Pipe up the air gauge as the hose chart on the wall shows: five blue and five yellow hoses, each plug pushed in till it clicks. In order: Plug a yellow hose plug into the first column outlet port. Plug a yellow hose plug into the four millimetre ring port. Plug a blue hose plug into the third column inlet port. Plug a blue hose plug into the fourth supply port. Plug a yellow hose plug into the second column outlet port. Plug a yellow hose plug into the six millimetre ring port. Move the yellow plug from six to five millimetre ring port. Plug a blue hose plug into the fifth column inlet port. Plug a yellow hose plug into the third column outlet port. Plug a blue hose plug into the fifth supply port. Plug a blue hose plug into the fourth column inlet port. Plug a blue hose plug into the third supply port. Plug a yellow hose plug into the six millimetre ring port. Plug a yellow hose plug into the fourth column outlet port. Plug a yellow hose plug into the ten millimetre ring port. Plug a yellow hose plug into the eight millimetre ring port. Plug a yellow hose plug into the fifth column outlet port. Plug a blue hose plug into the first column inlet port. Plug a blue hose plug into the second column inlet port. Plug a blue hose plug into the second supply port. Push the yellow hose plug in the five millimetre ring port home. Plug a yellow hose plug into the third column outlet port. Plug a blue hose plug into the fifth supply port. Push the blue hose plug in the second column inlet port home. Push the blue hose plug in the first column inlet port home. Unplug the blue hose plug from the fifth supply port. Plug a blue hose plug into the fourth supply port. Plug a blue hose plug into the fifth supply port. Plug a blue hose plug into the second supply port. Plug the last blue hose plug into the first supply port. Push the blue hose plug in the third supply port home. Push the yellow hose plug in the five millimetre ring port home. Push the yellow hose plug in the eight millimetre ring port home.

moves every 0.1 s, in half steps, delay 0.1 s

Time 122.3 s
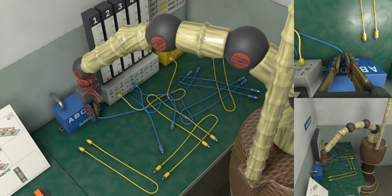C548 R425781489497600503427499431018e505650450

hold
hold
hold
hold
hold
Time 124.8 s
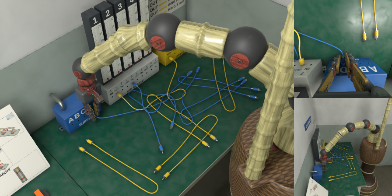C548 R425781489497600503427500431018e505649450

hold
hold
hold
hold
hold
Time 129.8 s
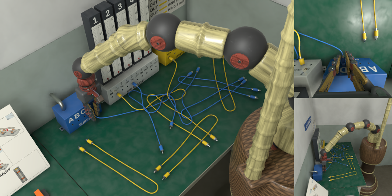C548 R425781489497600503427500431018e505649450

hold
hold
hold
hold
hold
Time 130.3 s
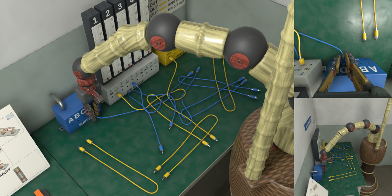C548 R425781489497600503427500431018e505649450

hold
hold
hold
hold
hold
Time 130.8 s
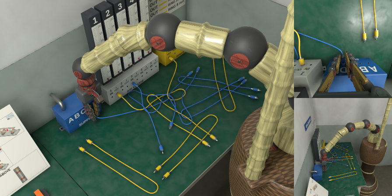C548 R425781489497600503427500431018e505649450

hold
hold
hold
hold
hold
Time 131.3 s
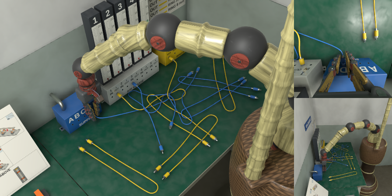C548 R425781489497600503427500431018e505649450

hold
hold
hold
hold
hold
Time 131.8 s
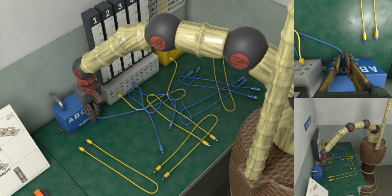C548 R425781489497600503427500431018e505649450

hold
hold
hold
hold
hold
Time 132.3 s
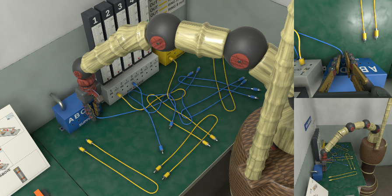C548 R425781489497600503427500431018e505649450

hold
hold
hold
hold
hold
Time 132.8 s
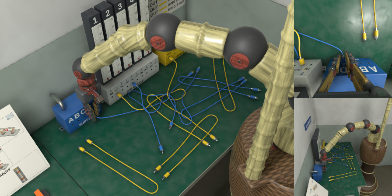C548 R425781489497600503427500431018e505649450

hold
hold
hold
hold
hold
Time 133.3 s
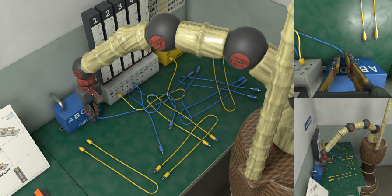C548 R425781489497600503427500431018e505649450

hold
hold
hold
hold
hold
